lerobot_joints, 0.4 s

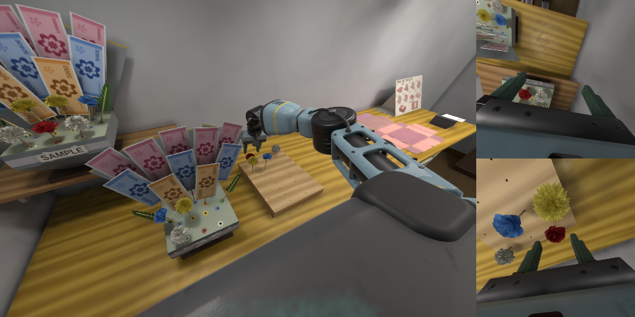R joints 95 32 -109 47 -82 65 -151, 629 -373 149, 17 -3 -99, 23 97 1, 56. L joints 138 35 -107 53 -68 115 -162, 501 359 571, 0 1 -100, 1 100 1, 110. Torso joints 517. Base. Head -26 41. Camera 87 -36 650, 68 -33 -66, -43 -90 0
{"right_j1.pos": 94.9, "right_j2.pos": 32.5, "right_j3.pos": -109.3, "right_j4.pos": 47.3, "right_j5.pos": -81.7, "right_j6.pos": 64.6, "right_j7.pos": -151.4, "right_grip.pos": 51, "left_j1.pos": 137.5, "left_j2.pos": 34.5, "left_j3.pos": -107.0, "left_j4.pos": 52.8, "left_j5.pos": -67.9, "left_j6.pos": 115.1, "left_j7.pos": -162.3, "left_grip.pos": 100, "t1.pos": 517.3, "forward.pos": 0.0, "left.pos": 0.0, "turn_left.pos": 0.0, "pan.pos": -25.7, "tilt.pos": 41.3}

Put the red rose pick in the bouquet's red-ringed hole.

{"right_j1.pos": 92.3, "right_j2.pos": 29.4, "right_j3.pos": -108.5, "right_j4.pos": 40.4, "right_j5.pos": -80.9, "right_j6.pos": 64.2, "right_j7.pos": -154.8, "right_grip.pos": 51, "left_j1.pos": 137.5, "left_j2.pos": 34.5, "left_j3.pos": -107.0, "left_j4.pos": 52.7, "left_j5.pos": -67.9, "left_j6.pos": 115.1, "left_j7.pos": -162.3, "left_grip.pos": 100, "t1.pos": 517.4, "forward.pos": 0.0, "left.pos": -0.1, "turn_left.pos": 0.0, "pan.pos": -25.7, "tilt.pos": 41.3}
